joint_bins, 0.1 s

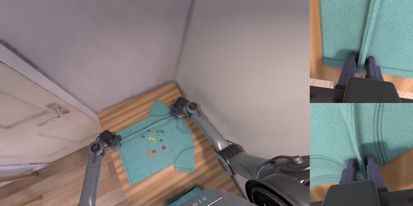R joints 0 9 -2 73 -29 -71 -61, 399 -272 14, 0 0 -100, 100 0 0, 24. L joints 6 10 -23 71 -35 -69 -34, 397 155 14, 0 0 -100, -100 0 0, 23. Torso joints 651. Base. Camera 211 -24 958, 33 -16 -93, -43 -90 0

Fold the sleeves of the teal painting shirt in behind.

128 128 128 128 128 128 128 56 128 128 128 129 128 128 128 58 128 128 128 128
